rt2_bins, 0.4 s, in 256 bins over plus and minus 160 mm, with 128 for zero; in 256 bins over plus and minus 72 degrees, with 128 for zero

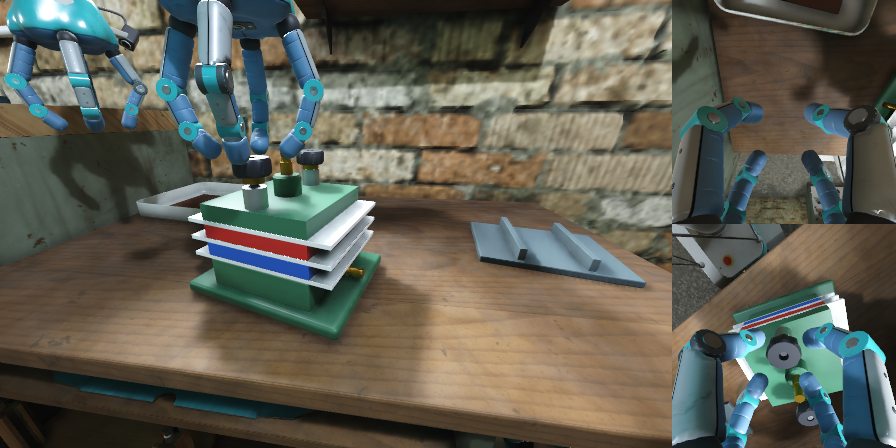R 366 120 154, 0 0 -100, 98 22 0, 45, tips 0 -30 123, 29 0 123, 0 28 123, -29 0 123. L 454 367 171, -1 0 -100, 76 -66 -1, 49, tips 0 31 123, 31 0 123, 0 -31 123, -32 0 123. Base. Head 10 22. Camera 171 16 170, 91 16 -38, 18 -98 0

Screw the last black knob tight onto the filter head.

0 129 128 128 128 127 219 179 128 128 128 128 128 128 128 128 128 128 128 128 128 128 128 128 128 128 156 128 128 128 128 128 128 128 128 128 128 128 128 128 128 128 128 128
